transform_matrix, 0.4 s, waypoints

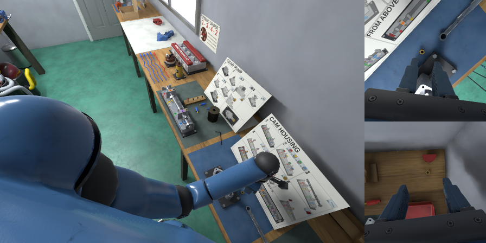R 370 -698 161, 26 -29 -92, -49 -86 14, 64. L 432 -100 115, -2 -6 -100, -99 13 1, 28. Base. Camera 95 39 846, 54 32 -78, 51 -86 0
right matrix: 0.834 -0.490 0.255 0.370 -0.416 -0.861 -0.292 -0.698 0.363 0.138 -0.922 0.161; gripper: 0.064
left matrix: -0.127 -0.992 -0.020 0.432 -0.990 0.128 -0.064 -0.100 0.066 0.012 -0.998 0.115; gripper: 0.028
base: 0.000 0.000 0.000

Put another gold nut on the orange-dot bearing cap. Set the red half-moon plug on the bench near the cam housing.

right matrix: 0.724 -0.609 0.323 0.381 -0.481 -0.782 -0.397 -0.711 0.494 0.132 -0.859 0.141
left matrix: -0.688 -0.724 -0.056 0.435 -0.720 0.690 -0.073 -0.101 0.091 -0.010 -0.996 0.107
